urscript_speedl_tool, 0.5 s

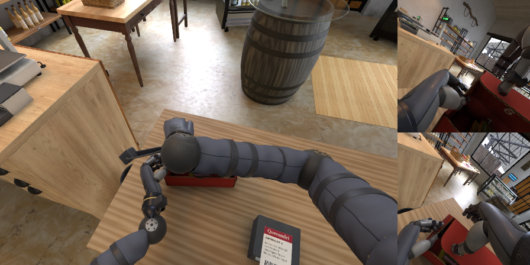R -71 473 326, -3 98 20, -16 -20 97, 76, tips 15 -1 124, 21 90 126, 4 90 125, -13 91 121, -27 91 109. L -108 567 337, 48 23 85, 81 25 -52, 3, tips 15 -36 125, 22 -56 127, 4 -51 125, -13 -47 121, -28 -49 109. Base. Head 0 52. Camera 1480, 0 79 61, 100 0 0

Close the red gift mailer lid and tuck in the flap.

speedl(in_tool([-0.011, 0.019, 0.072, 0.15, -0.02, 0.08]), a=5) # right
rq_move(56) # right
set_thumb([0.000, 0.007, 0.000]) # right
set_index([0.000, 0.000, 0.000]) # right
set_middle([0.000, 0.000, 0.000]) # right
set_ring([0.000, 0.000, 0.000]) # right
set_little([0.000, 0.000, 0.000]) # right
speedl(in_tool([0.000, 0.000, 0.000, 0.00, 0.00, 0.00]), a=5) # left
rq_move(254) # left
set_thumb([0.000, 0.000, 0.000]) # left
set_index([0.000, 0.000, 0.000]) # left
set_middle([0.000, 0.000, 0.000]) # left
set_ring([0.000, 0.000, 0.000]) # left
set_little([0.000, 0.000, 0.000]) # left
set_base([0.000, 0.000, 0.000])
set_head([0.00, 0.00])
